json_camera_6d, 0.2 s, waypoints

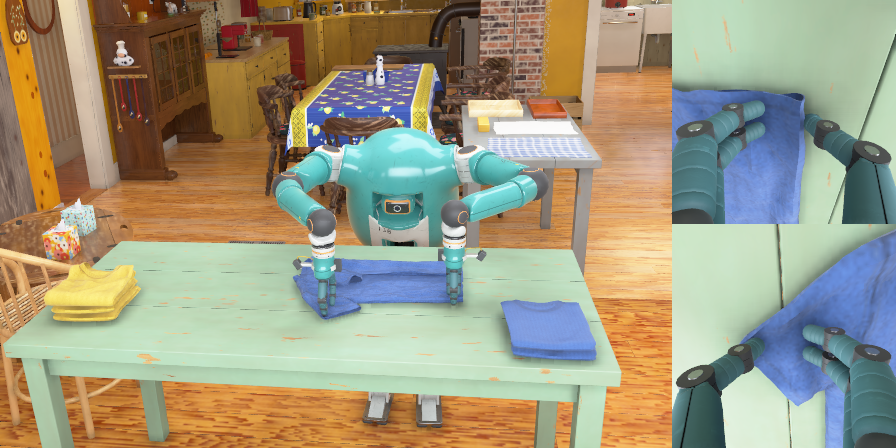R -26 216 1867, 4 93 35, 16 -36 92, 36, tips 0 -27 146, 12 26 147, -12 26 147. L 317 190 1895, 5 93 38, -16 38 -91, 36, tips 0 27 146, 12 -26 147, -12 -26 147. Base. Camera 1661, -4 -93 -35
{"right": {"position": [-0.026, 0.216, 1.867], "rotation": [-0.987, -0.017, 0.162, 0.158, -0.357, 0.921], "gripper": 0.036, "thumb": [0.000, -0.027, 0.146], "index": [0.012, 0.026, 0.147], "middle": [-0.012, 0.026, 0.147]}, "left": {"position": [0.317, 0.190, 1.895], "rotation": [0.987, 0.012, -0.163, -0.155, 0.379, -0.912], "gripper": 0.036, "thumb": [0.000, 0.027, 0.146], "index": [0.012, -0.026, 0.147], "middle": [-0.012, -0.026, 0.147]}, "base": [0.000, 0.000, 0.000]}

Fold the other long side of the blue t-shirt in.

{"right": {"position": [-0.026, 0.219, 1.869], "rotation": [-0.986, -0.023, 0.167, 0.165, -0.350, 0.922], "gripper": 0.036, "thumb": [0.000, -0.027, 0.146], "index": [0.012, 0.027, 0.147], "middle": [-0.012, 0.027, 0.147]}, "left": {"position": [0.318, 0.194, 1.897], "rotation": [0.987, 0.011, -0.163, -0.155, 0.377, -0.913], "gripper": 0.036, "thumb": [0.000, 0.027, 0.146], "index": [0.012, -0.026, 0.147], "middle": [-0.012, -0.027, 0.147]}, "base": [0.000, 0.000, 0.000]}
